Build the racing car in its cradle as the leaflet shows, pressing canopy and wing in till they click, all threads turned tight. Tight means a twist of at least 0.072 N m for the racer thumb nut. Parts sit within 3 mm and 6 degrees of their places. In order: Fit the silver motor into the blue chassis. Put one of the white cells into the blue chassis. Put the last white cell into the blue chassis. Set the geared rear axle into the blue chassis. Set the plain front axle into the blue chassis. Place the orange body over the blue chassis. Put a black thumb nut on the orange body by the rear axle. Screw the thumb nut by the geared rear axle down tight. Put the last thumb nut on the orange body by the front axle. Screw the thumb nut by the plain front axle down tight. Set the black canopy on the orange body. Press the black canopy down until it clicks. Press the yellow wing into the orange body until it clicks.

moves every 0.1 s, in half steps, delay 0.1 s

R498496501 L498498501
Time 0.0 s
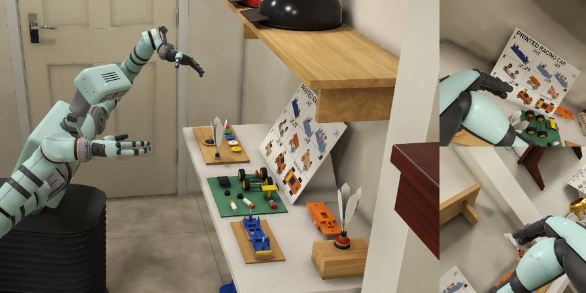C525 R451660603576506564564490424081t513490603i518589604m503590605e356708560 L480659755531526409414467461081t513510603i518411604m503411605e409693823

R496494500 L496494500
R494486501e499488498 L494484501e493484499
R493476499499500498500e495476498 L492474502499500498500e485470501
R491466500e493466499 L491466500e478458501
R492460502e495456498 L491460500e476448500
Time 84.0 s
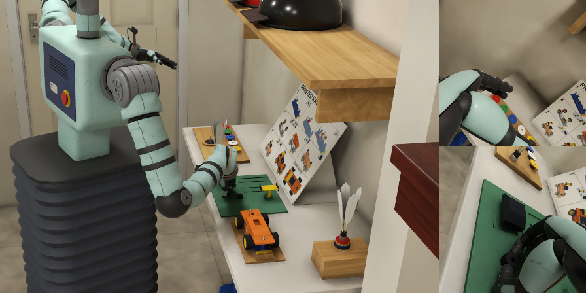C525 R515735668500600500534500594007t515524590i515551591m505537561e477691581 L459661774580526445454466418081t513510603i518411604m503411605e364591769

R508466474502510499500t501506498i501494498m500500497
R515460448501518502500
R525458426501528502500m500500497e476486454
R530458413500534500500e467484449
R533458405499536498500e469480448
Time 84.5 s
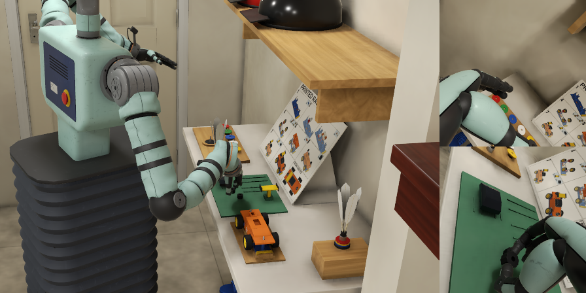C525 R520726656499600501549499587006t515525590i515551591m505537557e474688573 L459661774580526445454466418081t513510603i518411604m503411605e364591769

R534460402498538501500m500500498
R533464405498538501500
R532470412500536500500
R527478421499532498500m500501498
R519494442497522499500
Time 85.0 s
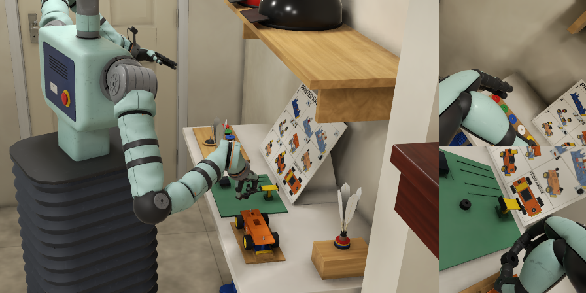C525 R529717631499600501576500565006t515525590i515551592m505537555e466682559 L459661774580526445454467418081t513510603i518411604m503411605e364591769

R512508465498514501500
R506510484500508500500
R500506496
R499502498
hold
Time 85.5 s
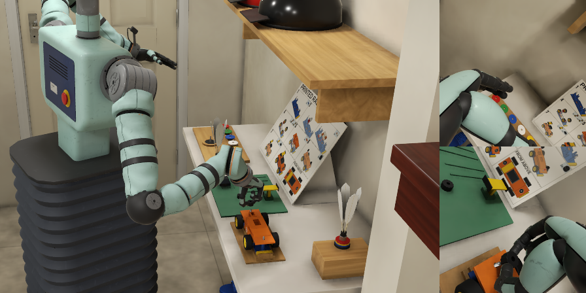C525 R531719624499600501582500558007t515525590i515551592m505538553e462681557 L459661774580526445454467418081t513510603i518411604m503411605e364591769

hold
R501506502499498498500
R504512503
R503508501
R500506500
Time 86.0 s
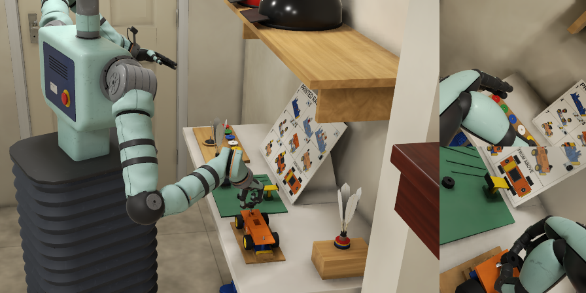C525 R531721625500600500581500559007t515525590i515551592m505538553e462681557 L459661774580526445454467417081t513510603i518411604m503411605e364591769

hold
hold
hold
R499500498
R499502498
R499502498500504500500
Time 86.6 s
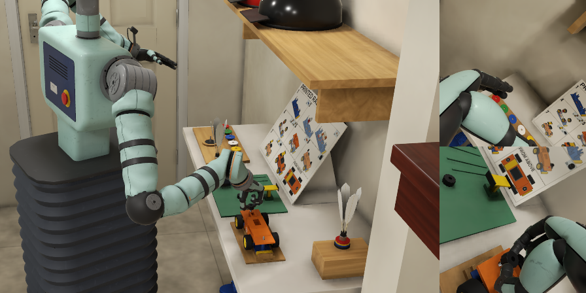C525 R532722624500600500581500559007t515525590i515551592m505538553e462681558 L459661774580526445454467417081t513510603i518411604m503411605e364590769

R499502498500510500500
R499502498500516500500
R497502499500520500500
R497500499500522500500
R499500498500520500500
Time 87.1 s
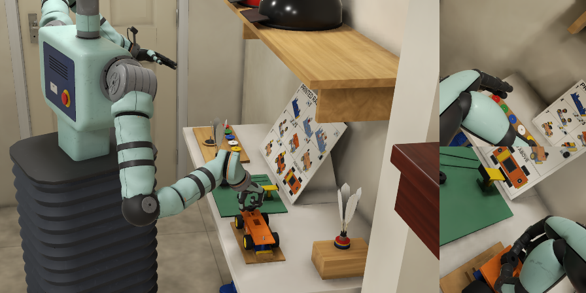C525 R531723624500600500588500547007t515525590i515551592m505538553e459685561 L459661774580526445454467417081t513510603i518411604m503411605e364590769

R499498498500512500500
hold
hold
R500502500500502500500
R500504500500504500500
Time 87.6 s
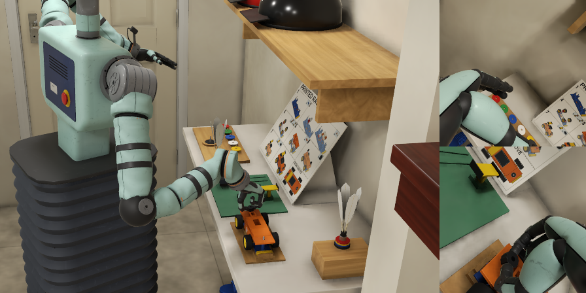C525 R531723624500600500592500540007t515525590i515551592m505538553e457687564 L459661774580526445454467418081t513510603i518411604m503411605e364590769

R499502498500506500500
R499500498500512500500
R499500498500526500500
R499500498499540498500
R498500496499564498500
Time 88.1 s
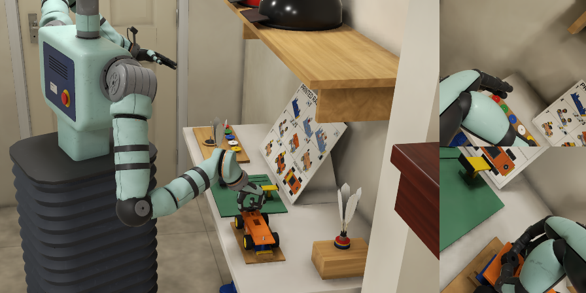C525 R531724624500600500597500525007t514525590i515551592m505538553e455690568 L459661774580526445454467417081t513510603i518411604m503411605e364590769

R496500497500580500500e470540600
R496498500498572501500e496524571
R497498499498552501500e510510540
R499498498500528500500
hold
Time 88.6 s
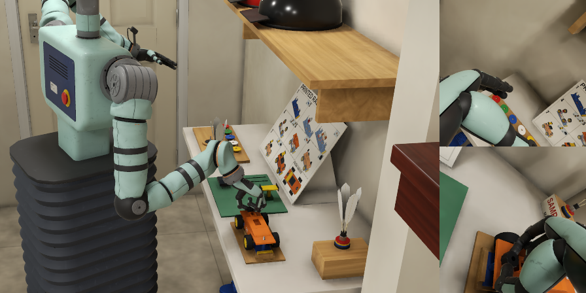C525 R531724624500600500595500469007t514525590i515551592m505538553e450697587 L459661774580526445454466418081t513510603i518411604m503411605e364590769

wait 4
R499500498
R501500497
hold
hold
hold
R501498497500496500500t500502499i500497499
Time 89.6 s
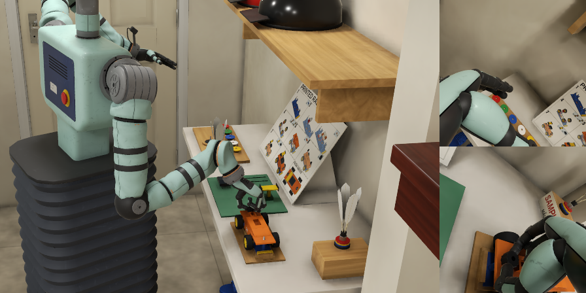C525 R531724624500600500595500468007t515525590i515551592m505538553e450697588 L459661774580526445454467418081t513510603i518411604m503411605e364590769

R501496497500488500500t500501500i500499500
R500492500502474504500t500499500i500501500e516490459
R500490500502454508500t500498500i500502500
R500490500500426509500t500497499i500502499
R500494500500404509500t499497499i500502499
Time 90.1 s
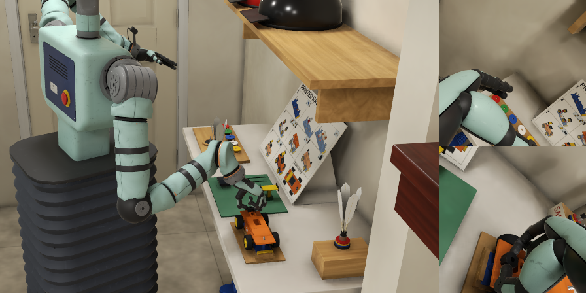C525 R531723624497600500599503488009t515524591i515553592m505538553e454695580 L459661774580526445454466418081t513510603i518411604m503411605e364591769

R500496500499392512500
R500496500498388510500t500500501i500503500m500499503
R502496499501388506500m500500505e583412432
R502496499502388504500i499501500m500500505
R500496500503388501500m500500505e575440485
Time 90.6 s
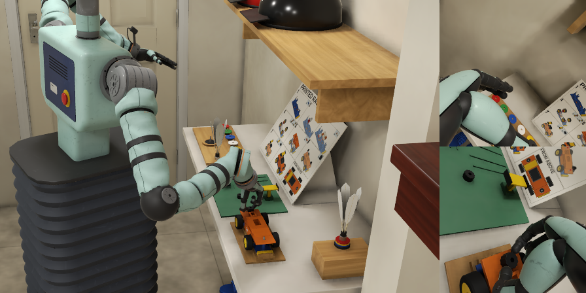C525 R531723624494599491564511576013t514521591i515557591m505537556e473675554 L459661774580526445454467417081t513510603i518411604m503411605e364591769

R500496500501388502500m500499504e568462508
R499496503501388502500m500499503
R499496503502386504500m500500502e566486537
R498496501502386504500
R498494501501386502500
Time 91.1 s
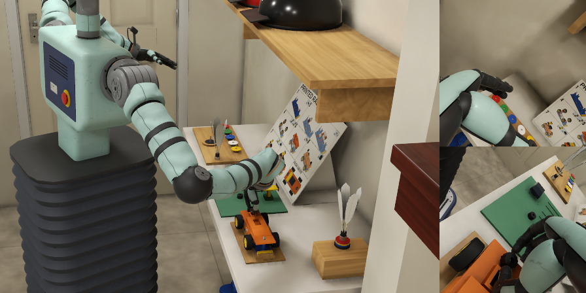C525 R531723625504599489465511593012t514522591i514557591m505536562e492665556 L459661774580526446455467417081t513510603i518411604m503411605e364590769

R498494501500386500500
R496496500500388500500
R496496500498388501500e543498555
R497496499498388501500
R497498499498388501500
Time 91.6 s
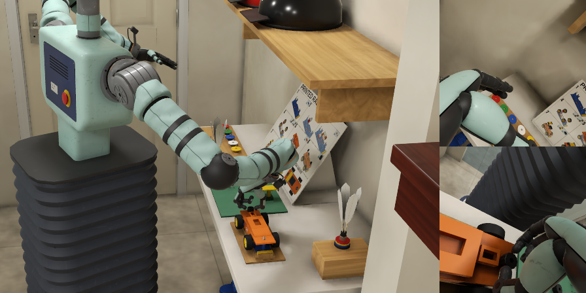C525 R531723625511599499402511514012t514522591i514557591m505537562e506663570 L460661774580526445455467417081t513510603i518411604m503411605e364591769

R497500499498394501500
R500500500500416500500
R500500500500442500500
R497498499500468500500e500508509
R497498499
